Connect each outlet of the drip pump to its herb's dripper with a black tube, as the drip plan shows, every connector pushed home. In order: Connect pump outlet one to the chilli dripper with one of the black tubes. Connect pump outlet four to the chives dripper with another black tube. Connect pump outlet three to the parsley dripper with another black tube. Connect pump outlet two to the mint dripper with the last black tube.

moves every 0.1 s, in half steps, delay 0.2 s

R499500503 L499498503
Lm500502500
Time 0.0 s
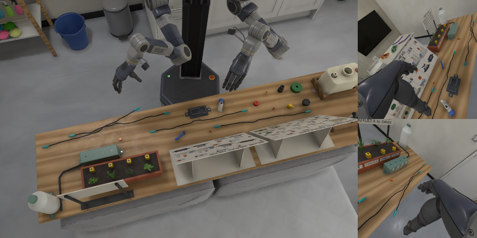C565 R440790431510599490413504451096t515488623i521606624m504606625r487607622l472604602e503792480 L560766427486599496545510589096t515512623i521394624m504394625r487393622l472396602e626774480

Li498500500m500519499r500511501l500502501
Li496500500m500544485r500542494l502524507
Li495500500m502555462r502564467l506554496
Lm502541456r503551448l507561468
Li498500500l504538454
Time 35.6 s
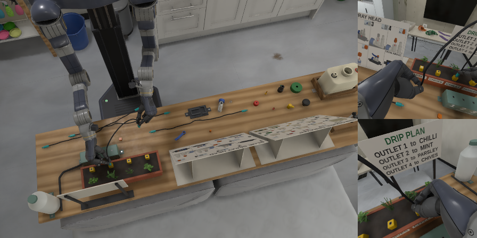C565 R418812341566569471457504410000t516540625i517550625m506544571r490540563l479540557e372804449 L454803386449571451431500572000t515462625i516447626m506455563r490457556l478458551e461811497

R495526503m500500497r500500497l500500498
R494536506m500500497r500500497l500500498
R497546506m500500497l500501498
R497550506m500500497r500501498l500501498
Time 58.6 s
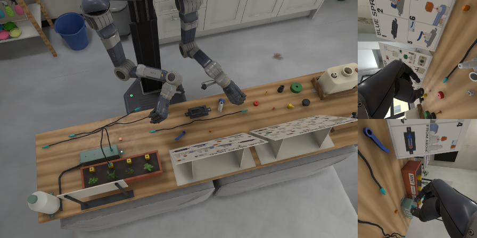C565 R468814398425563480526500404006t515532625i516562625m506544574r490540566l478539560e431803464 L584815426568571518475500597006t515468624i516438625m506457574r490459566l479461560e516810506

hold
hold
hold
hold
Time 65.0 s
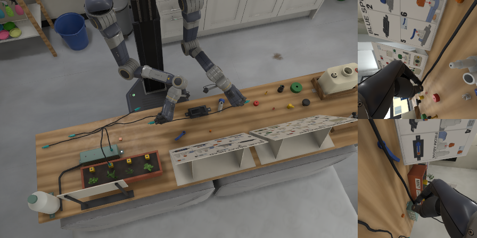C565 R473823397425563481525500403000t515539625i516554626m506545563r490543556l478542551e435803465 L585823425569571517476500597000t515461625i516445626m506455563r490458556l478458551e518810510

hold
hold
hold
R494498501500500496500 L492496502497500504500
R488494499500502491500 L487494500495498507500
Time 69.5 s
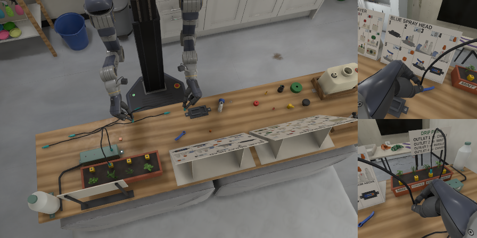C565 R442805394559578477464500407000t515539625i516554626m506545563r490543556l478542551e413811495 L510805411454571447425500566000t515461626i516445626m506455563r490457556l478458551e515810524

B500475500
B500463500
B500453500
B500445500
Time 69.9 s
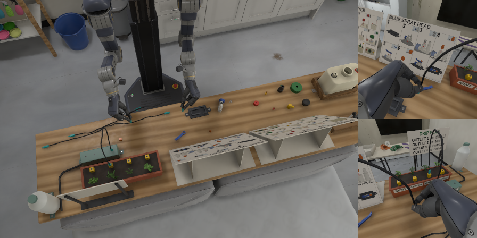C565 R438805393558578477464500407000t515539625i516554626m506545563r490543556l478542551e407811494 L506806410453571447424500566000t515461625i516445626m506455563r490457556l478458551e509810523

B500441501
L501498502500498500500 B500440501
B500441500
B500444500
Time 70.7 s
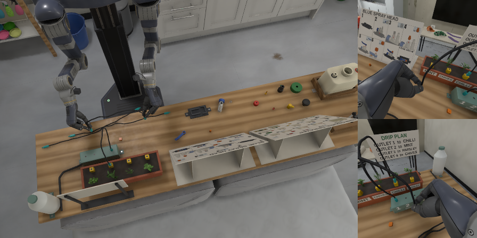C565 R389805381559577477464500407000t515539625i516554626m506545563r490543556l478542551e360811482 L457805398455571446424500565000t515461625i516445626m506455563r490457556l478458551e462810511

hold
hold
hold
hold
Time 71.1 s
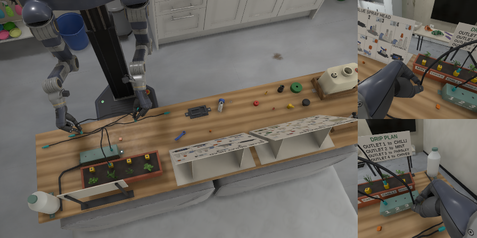C565 R380805379559577477464500407000t515539625i516554626m506545563r490543556l478542551e351811479 L448805395454571446424500565000t515461625i516445626m506455563r490457556l478458551e453810509

hold
R494500501
hold
hold
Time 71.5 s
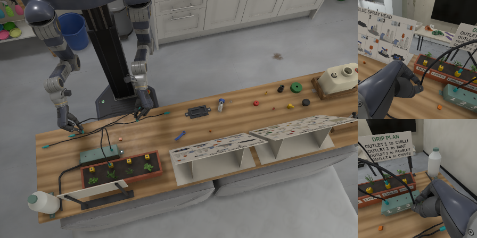C565 R381805379559578477464500407000t515539625i516554626m506545563r490543556l478542551e352811480 L450805396454571446424500565000t515461625i516445626m506455563r490457556l478458551e454810509

hold
hold
hold
R503498496500498500500 L494492494500498500500
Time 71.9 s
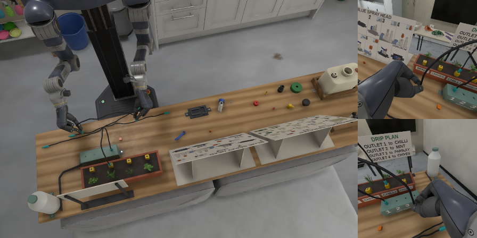C565 R381805379559578477464500407000t515539625i516554626m506545563r490543556l478542551e352811480 L449805396454571446424500565000t515461625i516445626m506455563r490457556l478458551e454810508

R507496492 L491486482500496500500
R514494483500494500500 L486480462500494500500
R521492475500492500500 L482474446500492500500
R521490471500492500500 L484474432500492500500
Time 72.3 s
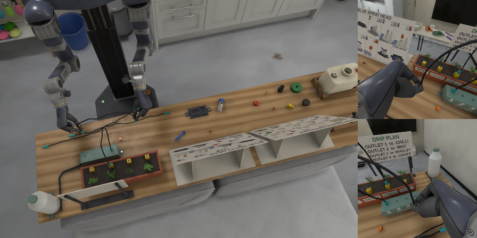C565 R382805378559578478465500406000t515539625i516554626m506545563r490543556l478542551e352811478 L449804394455571446423500564000t515461625i516445626m506455563r490457556l478458551e454811505

R520490473500492500500 L486478419500494500500
R516492483500494500500 L493486411498496501500
R510494490498496501500 L499496410i503514495
L500504411t501484495i503516495
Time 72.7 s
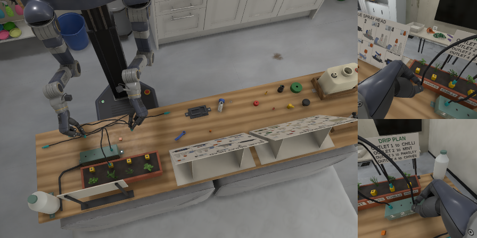C565 R386803372560578482471500404000t515539625i516554626m506545563r490543556l478542551e354810469 L445799378458571444420500559000t515461625i516445626m506455563r490457556l478458551e455809487

L497512415t501483494i503518494
L492522427t500481493i502520492
L487528441t501479492i503522491
L485530460t499477490i500523490
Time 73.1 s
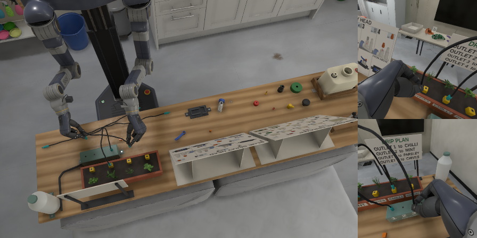C565 R388803370560578482473500404000t515539625i516554626m506545563r490543556l478542551e355810467 L445800358458571443419499559000t516460626i517445627m506455563r490457556l478458551e455804470

L488528477
L493520492t500480492i502521491
L497512499t499486495i500515494
Lt500488496i501513496
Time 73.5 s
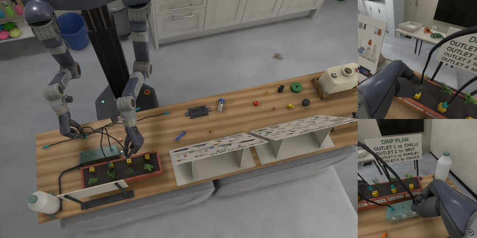C565 R387803370560578482472500404000t515539625i516554626m506545563r490543556l478542551e355810467 L442806347458571443419500559000t517460625i518445627m506455563r490457556l478458551e454801465

L501502502
hold
hold
hold
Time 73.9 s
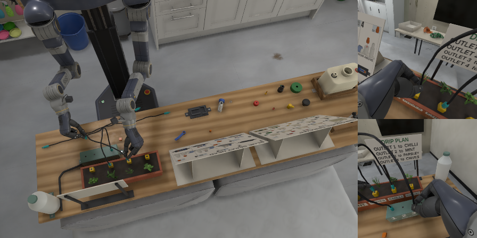C565 R387803370560578482472500404000t515539625i516554626m506545563r490543556l478542551e355810467 L441808347458570443419500559000t515461625i516445627m506455563r490457556l478458551e453801465

hold
hold
hold
L495500507495500491500
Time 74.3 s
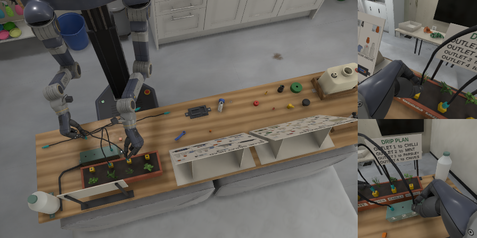C565 R387803370560578482472500404000t515539625i516554626m506545563r490543556l478542551e355810467 L441808347458570443419500559000t515461625i516445626m506455563r490457556l478458551e453801465

L492502511490500485500t500486495i502514495
L497504506493500490500t500485495i502515495
L504504500t501485495
L510506497
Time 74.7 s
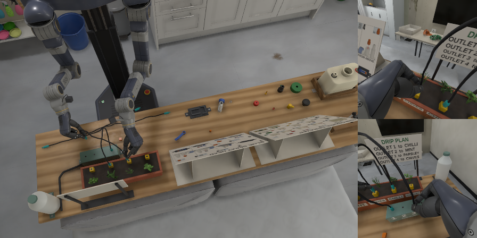C565 R387803370560578482472500404000t515539625i516554626m506545563r490543556l478542551e355810467 L441809348462571440419507559000t515461625i516445626m506455563r490457556l478458551e453803467

L509506495
L504506500
L501508502
L500516504
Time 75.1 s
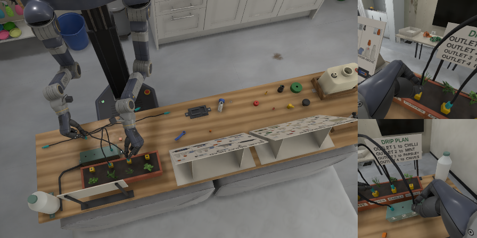C565 R387803370560578482472500404000t515539625i516554626m506545563r490543556l478542551e355810467 L442810347463571440419508559000t515461625i516446626m506455563r490457556l478458551e453803467

L498522505t501483494i503517494
L498520505t501480493i503519493
Lt502478492i504521492
L501514502t500476490i502524490
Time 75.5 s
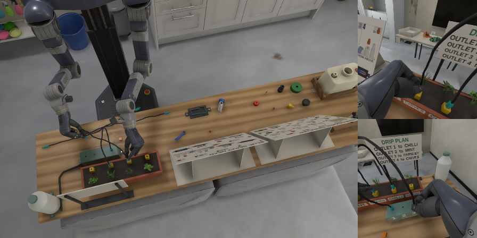C565 R387802370560578482472499404000t515539625i516554626m506545563r490543556l478542551e355810467 L442812347463570439419509559000t515461625i516446626m506455563r490457556l478458551e453803468

L501510502t499473489i500525489
Lt502472488i504526488
hold
hold
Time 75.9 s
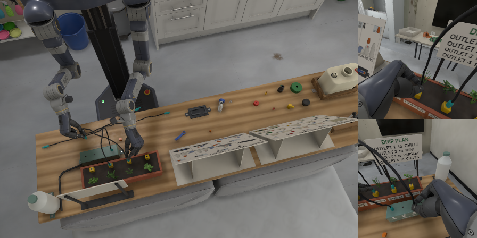C565 R387803370560578482472499404000t515539625i516554626m506545563r490543556l478542551e355810467 L442812347463570439420509559000t516461625i516446626m506455563r490457556l478458551e453803468

hold
hold
hold
hold
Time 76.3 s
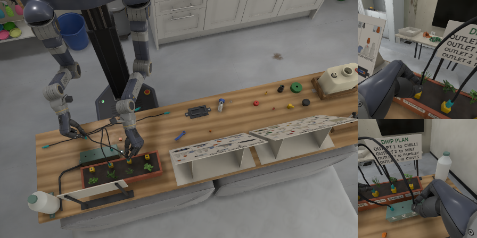C565 R387803370560578482472500404000t515539625i516554626m506545563r490543556l478542551e355810467 L441812347463570439420509559000t515460625i516445626m506455563r490457556l478458551e453803468

hold
hold
L504508503
L504504503t502474489
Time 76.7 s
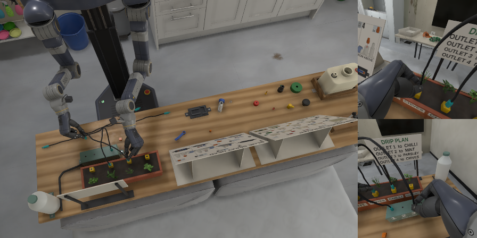C565 R387803370560578482472500404000t515539625i516554626m506545563r490543556l478542551e355810467 L441812347463570439420509559000t515460625i516445626m506455563r490457556l478458551e453803468

L504504503t502481492i504519492m500500502r500500502l500501501
Lt501496497i501505497m500501507r500501503l501502503
Lt500507499i500495499m500501507r500502508l501502507
Lt500508500i500493499r500501505
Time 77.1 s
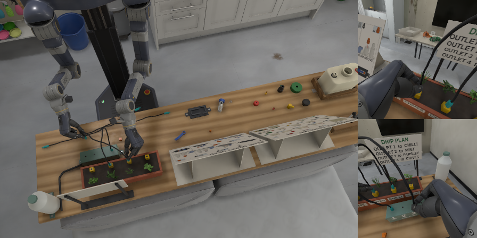C565 R387803370560578482472500404000t515539625i516554626m506545563r490543556l478542551e355810467 L442812347463570439419508559000t515460625i516445627m506455563r490458556l478459551e453803468

Lt499509500i499493499m500500502
Lt499505500i499496500m500500502r500500502l500500502
Lt500501500m500500502r500500502
Lm500500502r500500502
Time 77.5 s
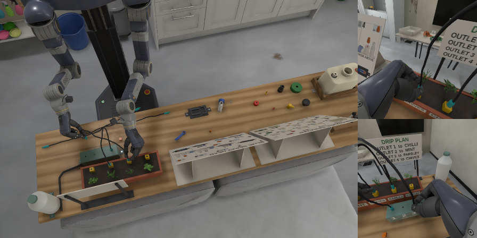C565 R388803370560578482472500404000t515539625i516554626m506545563r490543556l478542551e355810467 L442813347463571440419508559005t515467624i516439625m506456570r490459563l479461558e453803468

Li500501500m500500502r500500502
Lm500500502
Lr500501501
hold
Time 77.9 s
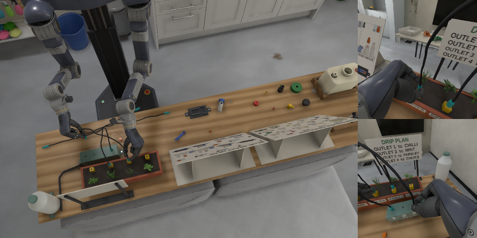C565 R387803370560578482472499404000t515539625i516554626m506545563r490543556l478542551e355810467 L442813347463571440419508559007t515468624i515438625m506456573r490459565l479461559e453803468

hold
hold
L498494501501500502500
L496492497502500504500t500496500i500503500
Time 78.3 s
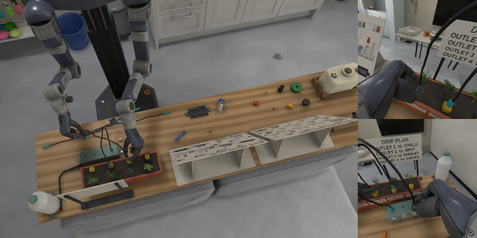C565 R387803370560578482472500404000t515539625i516554626m506545563r490543556l478542551e355810467 L442813347463571440419508559006t515468624i515438625m506456574r490460566l479461559e453803468

L499494498502500504500t500495500i500504500
Lt500495500i501504500
Lt500495500i501505500
Lt500496500i501504500
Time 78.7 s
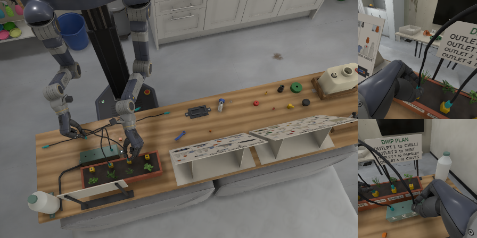C565 R387803370560578482472500404000t515539625i516554626m506545563r490543556l478542551e355810467 L441812346462571440419506559002t515466624i516441625m506456574r490460566l479461559e453802467

Lt500496500i500505500
Lt500495500i500505500
Lt500493499i501506499
Lt500492499i501507498
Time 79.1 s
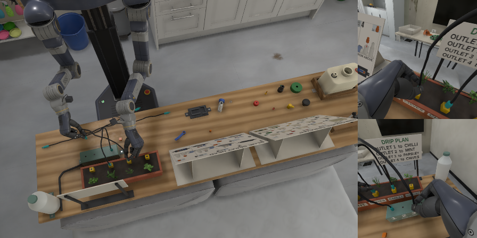C565 R387803370560578482472499404000t515539625i516554626m506545563r490543556l478542551e355810467 L441812346462571440419506559000t515462625i516444626m506456574r490460566l479461559e453802467

Lt501489497i502511497
Lt503473488i505528488m500500498r500500498l500500498
Lt505459476i509542475m500500497r500500497
Lt506454471i510545469m500500497r500500497l501500497
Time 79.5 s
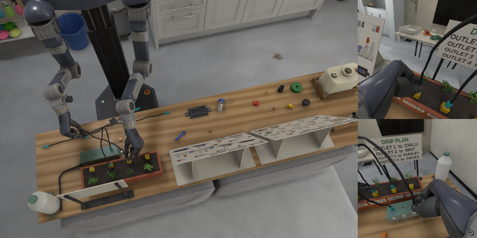C565 R387803370560578482472500404000t515539625i516554626m506545563r490543556l478542551e355810467 L441811346462571440419506559000t515461626i516445627m506456574r490460566l479461559e453802467

L498504501t506454471m500500497r500500497
L496508502m500500497r500500497l501499498
L497516504m500500497r500500497l501499498
L500528504m500500497r500500497l500500498
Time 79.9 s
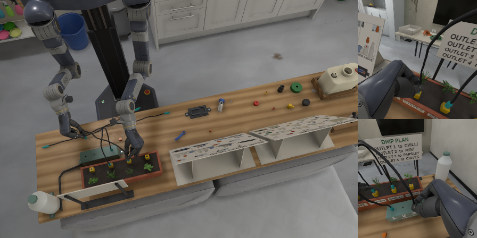C565 R387803370560578482472500404000t515539625i516554626m506545563r490543556l478542551e355810467 L441812346462570440419506559000t516459625i517448626m506456571r490460563l479461556e453802467

L501538506m500500497r500500497l500500498
L501548506i510543470m500500497l500500498
L503556505t504460477i508539475m500500497r500499498l500499498
R503502496 L505562504t503465481i507535480m500499498
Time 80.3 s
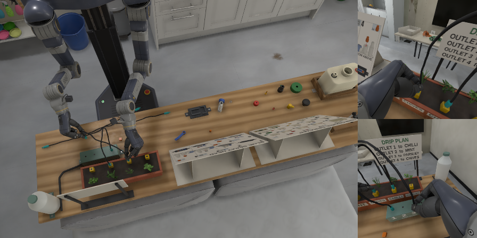C565 R387802371560578482472499404000t515539625i516554626m506545563r490543556l478542551e355810467 L441812347461569439419507559000t516459625i517448626m507456567r490460559l479460554e453803468

L505564504t502470485i506530484r500498499
Lt501475489i504525488m500500501r499498500l500500501
L505562502t500480492i503520491m500500502r499499501
Lt499486495i502514495m500501503r500500502l500500502
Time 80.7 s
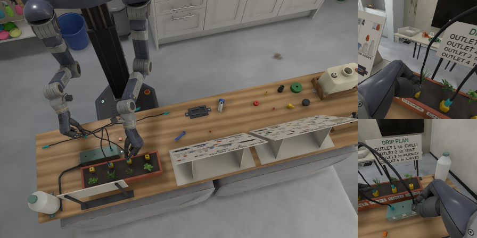C565 R387802371560578482472499404000t515539625i516554626m506545563r490543556l478542551e355810467 L441813347461567437420508559000t517459625i517448626m506455564r490459557l479459552e453803469

Lt498491497i501509497m500501503r500501503l501501502
L506558499t496491497i500511496m500501504r500501503l501501503
L508556498t495490497i501512496m500500503
L506552499t493489496i501514495
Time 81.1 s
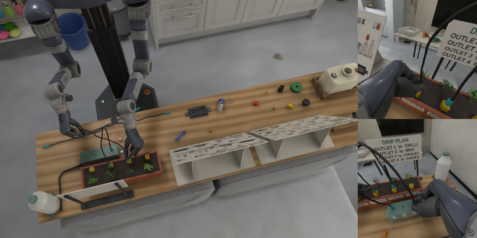C565 R387802371560578482472499404000t515539625i516554626m506545563r490543556l478542551e355810467 L441814347461567437420508559000t521458625i518447626m506456567r490459559l478460554e453804469

L500544500
L500544500t492488495i502516494
hold
Lt493485495i503517493m500500499
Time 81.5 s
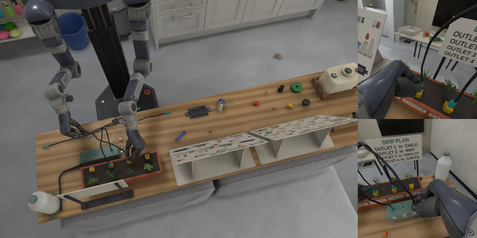C565 R388802371560578482472499404000t515539625i516554626m506545563r490543556l478542551e355810467 L442815346461568438419507559000t524457624i516447626m506456570r490459562l479460556e453803469

Lt492484494i502519492
hold
Lt493483493i504521491r500500499l500500499
Lt493482492i504522490
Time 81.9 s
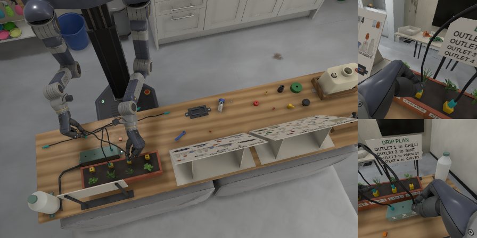C565 R387802371560578482472499404000t515539625i516554626m506545563r490543556l478542551e355810467 L442815346461568438419507559000t525456624i516447626m506456569r490459562l479460556e454803469

Lt493481492i504523490m500500499
Lt493480491i504524489r500499499
L500540500t493479490i504525488
L500534500t493478490i504526488m500500499l500499499
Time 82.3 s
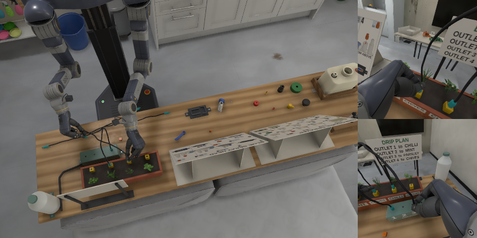C565 R387802371560578482472499404000t515539625i516554626m506545563r490543556l478542551e355810467 L442815346461568438419507559000t525456624i517447626m506456569r490459561l478460555e453803469

L499524498t493476489i504527487
L497514499t494475488i505528486r500500499
L497506499
L497500499t497474487i506529485m500500499
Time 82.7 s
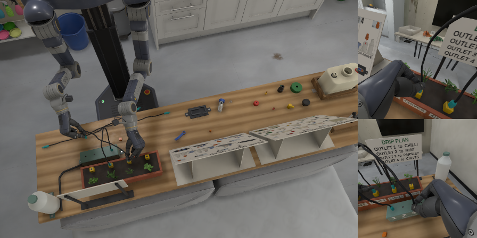C565 R387802370560578482472499404000t515539625i516554626m506545563r490543556l478542551e355810467 L442815346461569439419507559000t524456624i517448626m507456567r490458560l478460554e453803468

L497500499t496478490i505525488m500499500
L497500499t493492496i502511495m500500503r500500502l501501502
Lt491507500i499495499m500500506l501502503
Lt491512501i499491500m500500506r500503504l500501502
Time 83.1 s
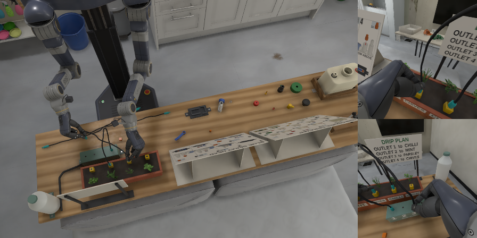C565 R388803370560578482472499404000t515539625i516554626m506545563r490543556l478542551e355810467 L442815346462570440419506559000t524456624i517448626m507456567r490458559l478459554e453803467

Lt490513501i499491499m500500504r500502504l500500502
Lt492510500i499492500l500500502
Lt495506499i500497500
Lt499502500r500499501l500500502
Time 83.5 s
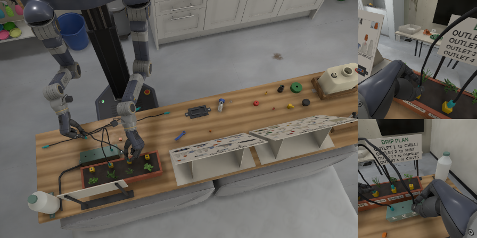C565 R387803370560578482472500404000t515539625i516554626m506545563r490543556l478542551e355810467 L442815346462571441419506559003t516466625i516441625m507456573r490461563l478461557e453803467

L501494506t502498500r500499501
L504494512
L509488518
L517478527l501500500
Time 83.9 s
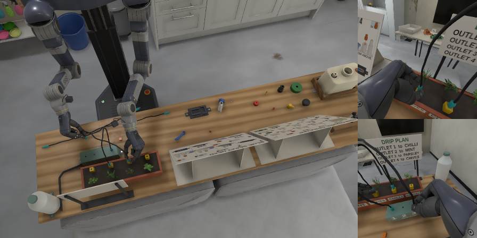C565 R388803370560578482472500404000t515539625i516554626m506545563r490543556l478542551e355810467 L442815346462571441419505559009t513471624i516438625m507456574r490460565l478461559e453803467

R496502497500502500500 L519470540
R491506491500504500500 L516464555
R483512482500508500500 L510468569
R475520470500512500500 L504476580
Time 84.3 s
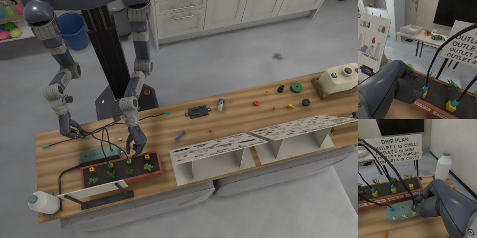C565 R387803370560578482472500404000t515539625i516554626m506545563r490543556l478542551e355810467 L445811352462571441419505559007t515469624i516438625m507456574r490460566l479461559e454805471

R470528462500516500500 L492486582500502500500
R475534457500518500500 L477498576501506502500
R486536462500514500500t501514496i502487496 L458510561504510503500
R500534470498510501500t501516495i503485495 L440516544504514503500
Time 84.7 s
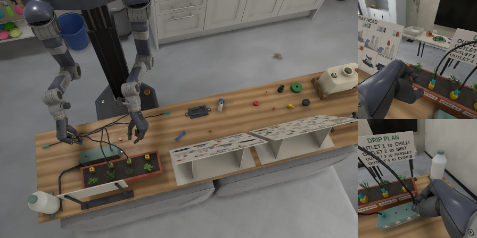C565 R382807363558578477464500407000t515539625i516554626m506545563r490543556l478542551e355810466 L446805368461571440419506559007t515469624i516438625m507456574r490460566l479461559e454809483

R509532479498506501500t501514496i502487496 L430516526502516504500
R514526488t501512496i502487496 L430514513502516504500
R512518496 L442514506504512503500
R507512501 L462508505502508504500
